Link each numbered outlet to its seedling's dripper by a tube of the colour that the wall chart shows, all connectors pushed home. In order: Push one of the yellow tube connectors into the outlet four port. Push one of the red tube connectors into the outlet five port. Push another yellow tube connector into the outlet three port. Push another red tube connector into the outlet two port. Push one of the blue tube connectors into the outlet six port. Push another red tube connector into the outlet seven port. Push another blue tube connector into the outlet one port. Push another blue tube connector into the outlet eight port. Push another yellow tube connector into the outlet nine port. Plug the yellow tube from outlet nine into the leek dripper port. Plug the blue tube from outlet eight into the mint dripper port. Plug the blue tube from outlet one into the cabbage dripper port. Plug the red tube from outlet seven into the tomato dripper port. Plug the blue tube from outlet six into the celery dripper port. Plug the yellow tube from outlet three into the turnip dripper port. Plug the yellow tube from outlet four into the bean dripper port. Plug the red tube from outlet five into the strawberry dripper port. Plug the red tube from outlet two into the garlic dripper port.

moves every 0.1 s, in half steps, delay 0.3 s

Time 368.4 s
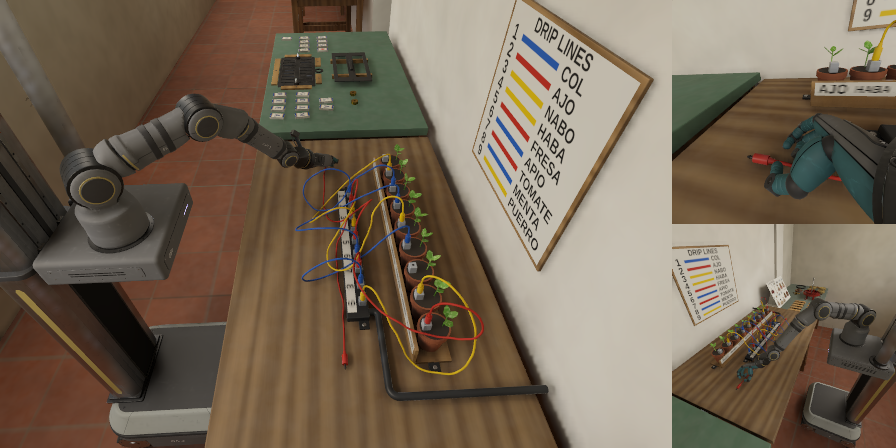C545 R492697526501567574599507492012t514522591i514557592m505536562e423616449

R499516503
R500508500
hold
hold
Rm500501501
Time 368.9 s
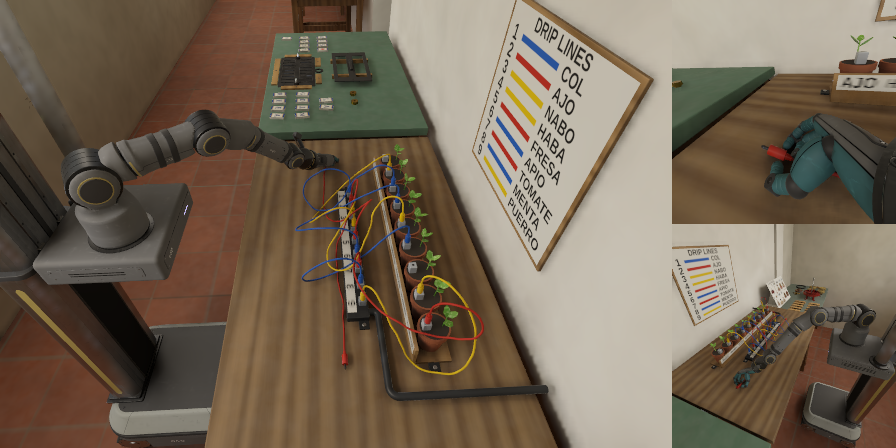C545 R492701531496567574600507499012t514522591i515557591m505536562e424623449

hold
Rt500505500i500496501m500500501
hold
Ri500495500
Rt500502500i500495500
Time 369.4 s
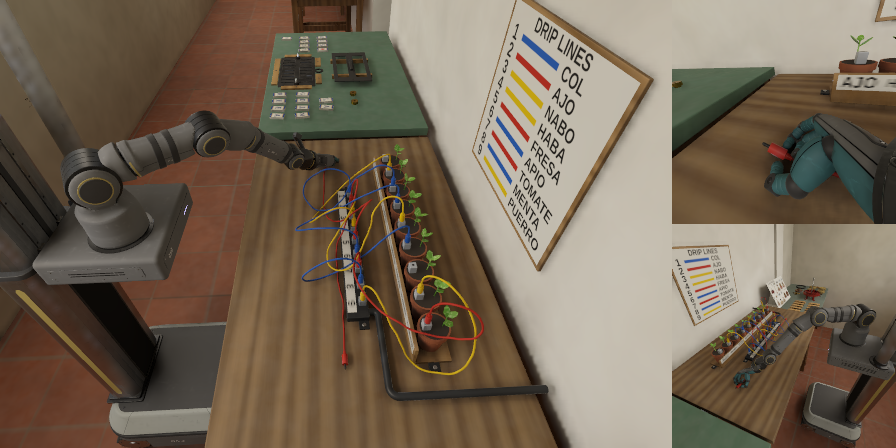C545 R492701531496567574600506499012t514522591i515556591m505537562e424623449

Ri500495500
Rt500502500i500501500
Ri500501500
Rt500500499i500497499
Rt500502498i501494498m500500499
